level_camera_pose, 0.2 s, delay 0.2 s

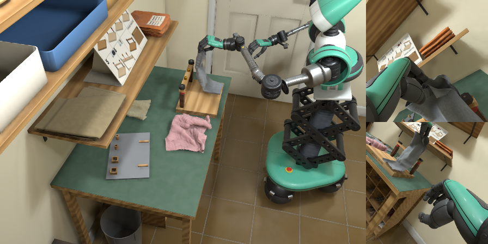R 455 1192 1939, -56 81 -17, -78 -58 -23, 30, tips 15 24 124, 21 69 125, 4 69 125, -13 69 122, -28 71 109. L 101 1000 1693, -70 70 13, 69 71 -14, 0, tips 14 -34 123, 18 -48 124, 4 -46 125, -13 -47 122, -27 -49 109. Base. Camera 1286, 0 67 74, 100 0 0
R614798735444581483422442477030t500500500i500500500m500500500r500500500l500500500 L525750673430570513569571486000t500500500i500500500m500500500r500500500l500500500 B500500500

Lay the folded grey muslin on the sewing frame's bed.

Rl499501501 L522756674t502486496i502511495m500505497
